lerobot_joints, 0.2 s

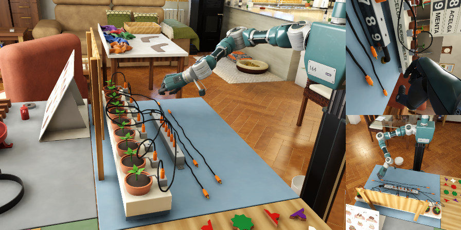R joints 55 71 -78 105 13 -63 40, 555 -435 895, 12 -67 -73, 99 12 5, 10, tips 18 30 106, 17 65 108, 6 43 74, -10 40 66, -21 39 60. Torso joints 716. Base. Camera 998 841 1414, -32 -85 -42, -94 33 5
{"j1.pos": 55.3, "j2.pos": 71.2, "j3.pos": -78.3, "j4.pos": 104.6, "j5.pos": 12.6, "j6.pos": -63.1, "j7.pos": 39.5, "grip.pos": 10, "thumb_x.pos": 17.5, "thumb_y.pos": 29.5, "thumb_z.pos": 106.0, "index_x.pos": 17.5, "index_y.pos": 65.1, "index_z.pos": 107.7, "middle_x.pos": 6.0, "middle_y.pos": 43.2, "middle_z.pos": 73.8, "ring_x.pos": -10.0, "ring_y.pos": 39.8, "ring_z.pos": 65.7, "little_x.pos": -21.5, "little_y.pos": 39.4, "little_z.pos": 59.7, "t1.pos": 715.6, "forward.pos": 0.0, "left.pos": 0.0, "turn_left.pos": 0.0}

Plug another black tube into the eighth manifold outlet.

{"j1.pos": 51.7, "j2.pos": 67.0, "j3.pos": -78.5, "j4.pos": 101.6, "j5.pos": 12.8, "j6.pos": -67.6, "j7.pos": 45.5, "grip.pos": 10, "thumb_x.pos": 17.7, "thumb_y.pos": 29.0, "thumb_z.pos": 105.8, "index_x.pos": 17.2, "index_y.pos": 64.7, "index_z.pos": 107.6, "middle_x.pos": 5.7, "middle_y.pos": 43.2, "middle_z.pos": 74.0, "ring_x.pos": -9.8, "ring_y.pos": 39.8, "ring_z.pos": 64.9, "little_x.pos": -21.3, "little_y.pos": 39.4, "little_z.pos": 59.9, "t1.pos": 715.6, "forward.pos": 0.0, "left.pos": 0.0, "turn_left.pos": 0.0}
